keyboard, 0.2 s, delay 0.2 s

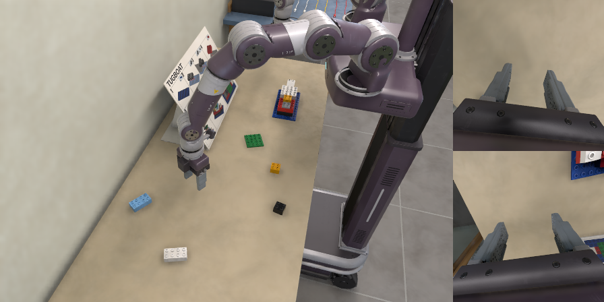R 242 822 1447, 1 100 0, -26 0 -97, 72. L -84 877 745, 1 100 1, 69 0 -73, 53. Base. Camera 954, 1 71 71, 100 -2 0

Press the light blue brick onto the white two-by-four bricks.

L> a7 f7 s10 e1
